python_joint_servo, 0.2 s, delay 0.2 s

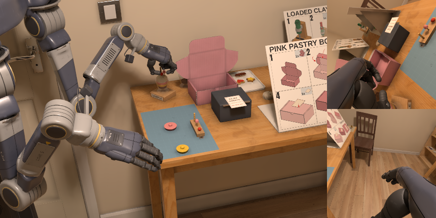R joints 46 12 -20 130 38 -100 11, 410 -219 203, 12 43 -89, 99 -12 8, 96, tips 15 -12 123, 21 106 124, 4 106 125, -13 107 122, -28 104 102. L joints -30 22 68 119 -2 -86 -54, 433 379 137, 8 31 -95, -100 4 -7, 10, tips 17 -29 106, 18 -64 107, 7 -44 74, -10 -40 66, -21 -39 60. Torso joints 604. Base. Camera 585 -1047 828, -10 86 -51, 99 7 -7
right.servo_j([0.808, 0.213, -0.353, 2.263, 0.657, -1.743, 0.187])
right.gripper.move(0.096)
right.move_thumb(0.015, -0.012, 0.123)
right.move_index(0.021, 0.106, 0.124)
right.move_middle(0.004, 0.106, 0.125)
right.move_ring(-0.013, 0.107, 0.122)
right.move_little(-0.028, 0.104, 0.102)
left.servo_j([-0.515, 0.387, 1.190, 2.078, -0.042, -1.497, -0.934])
left.gripper.move(0.010)
left.move_thumb(0.017, -0.029, 0.106)
left.move_index(0.018, -0.064, 0.107)
left.move_middle(0.007, -0.044, 0.074)
left.move_ring(-0.010, -0.040, 0.066)
left.move_little(-0.021, -0.039, 0.060)
torso.move(0.604)
base.move(0.000, 0.000, 0.000)

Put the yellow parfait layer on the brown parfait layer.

right.servo_j([0.808, 0.215, -0.353, 2.263, 0.659, -1.744, 0.189])
left.servo_j([-0.896, 0.228, 1.164, 2.042, -0.158, -1.345, -0.578])
